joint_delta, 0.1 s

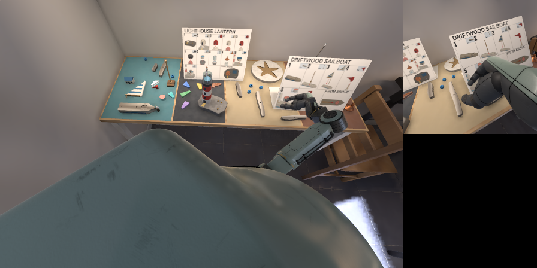R joints 1 30 83 44 -77 9, 729 191 154, -14 70 -70, 98 19 -1, 16, tips 19 32 149, 20 81 150, 8 52 90, -13 48 80. Torso joints 667. Base. Head 53 63. Camera 68 51 788, 28 37 -89, 80 -60 0

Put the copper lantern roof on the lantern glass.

R500503492501503498499t500500500i500500500m500500500r500500499 B510500487
